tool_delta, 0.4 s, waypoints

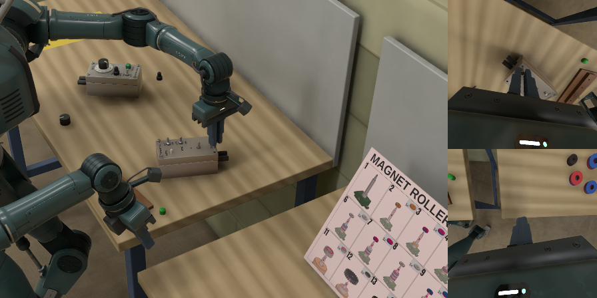R -135 1102 1062, 36 93 6, 65 -21 -73, 0. L 1 1138 1450, 0 100 0, -76 1 -65, 8. Base. Camera 1247, 1 63 78, 100 -2 0

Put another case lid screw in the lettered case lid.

R500500500500500500501 L498501506500500500497 B500500500
